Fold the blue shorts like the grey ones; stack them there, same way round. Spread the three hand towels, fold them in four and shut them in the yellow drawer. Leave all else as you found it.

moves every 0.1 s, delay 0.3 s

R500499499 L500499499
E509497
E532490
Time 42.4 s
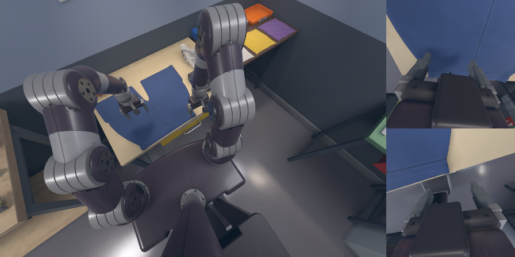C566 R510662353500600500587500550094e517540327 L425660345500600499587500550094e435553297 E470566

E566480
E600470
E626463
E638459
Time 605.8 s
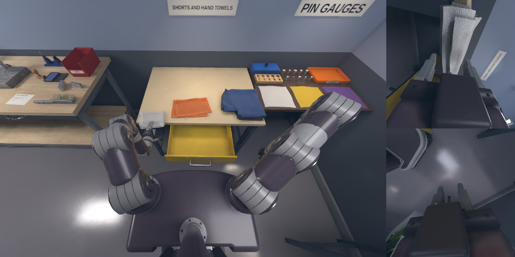C558 R607696315500600497556502583035e602569313 L429696384500528596499404528068e428612328 E500558

L500497499500500500490
L500495500500500501477
L500494500
L500494500500500500490
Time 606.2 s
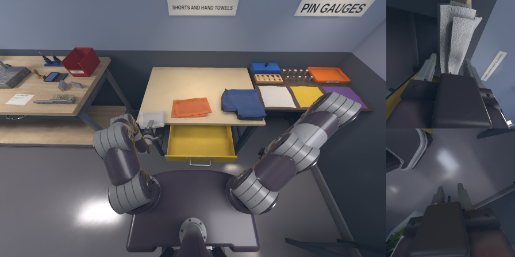C558 R607696315500600497556502583035e602569313 L429696386500528596499404528068e429612328 E500558

L499494499500500500481
L499495499
L500496499
hold
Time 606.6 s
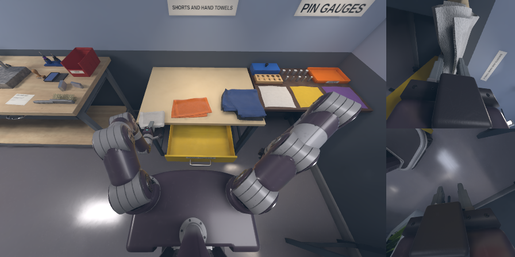C558 R607697315500600497556502583035e602569313 L429694386500528596500404528026e429610328 E500558

hold
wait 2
L499499499500500500490
L499499499500500500490
L499499499501500500491
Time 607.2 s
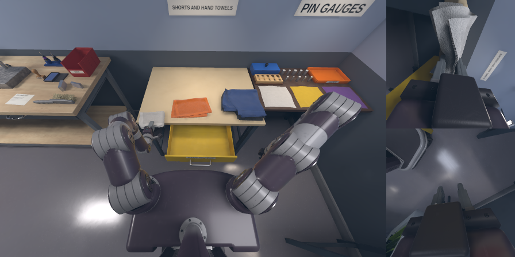C558 R607697315500600497556502583035e602569313 L429693386500528596500404528026e429608328 E500558

L500499499501500500491
L500500499500500500493
L500500500500500500493
L499499499500500500493
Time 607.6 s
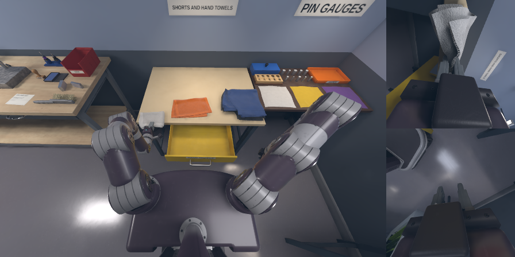C558 R607697315500600497556502583035e602569313 L429693386500527596500404527014e429608328 E500558

L499499499
hold
hold
hold
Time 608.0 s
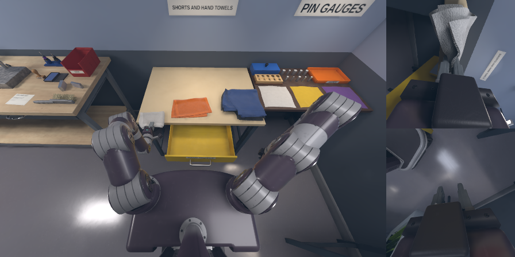C558 R607697315500600497556502583035e602569313 L429693386500527596500404527013e429609328 E500558

hold
L500488499
L500476498
L501466496499501500500
L502460495499503501500
L507459493499509501500
